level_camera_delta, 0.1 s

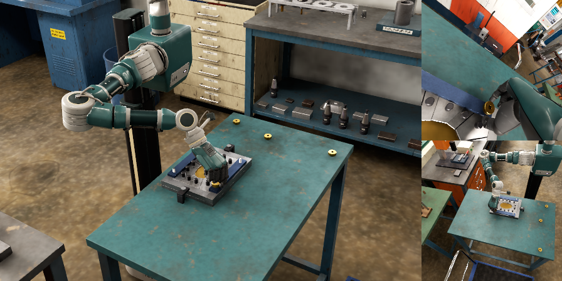R -9 932 1231, -2 100 0, 78 1 -63, 19, tips 15 23 124, 15 71 126, 7 44 74, -10 40 66, -21 39 60. Base. Camera 993, -1 53 85, 100 3 0

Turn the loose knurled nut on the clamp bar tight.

R501502498501463498499t500500500i500500500m500500500r500501499l500500500 B500500500
